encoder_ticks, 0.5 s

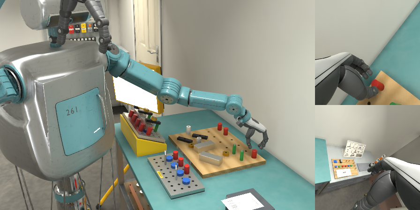R joints 126 40 -61 77 81 -115 34, 452 -281 661, 0 0 -100, 100 0 0, 96, tips 15 -12 123, 21 106 124, 4 106 125. L joints 45 35 -14 42 19 -52 27, 576 561 79, 0 0 -100, -79 -62 0, 31, tips 15 -24 124, 24 -70 125, 7 -70 125. Torso joints 441. Base. Camera 896 -704 767, -51 78 -37, 84 54 -2
3480,2503,1352,2923,2965,741,2436,96,15,-12,123,21,106,124,4,106,125,2562,2451,1890,2529,2269,1459,2354,31,15,-24,124,24,-70,125,7,-70,125,441,0,0,2048

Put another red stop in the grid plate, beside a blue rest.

3480,2503,1352,2923,2965,741,2437,96,15,-12,123,21,106,124,4,106,125,2579,2427,1885,2439,2263,1530,2339,16,15,-32,124,24,-60,126,7,-62,125,441,0,0,2048
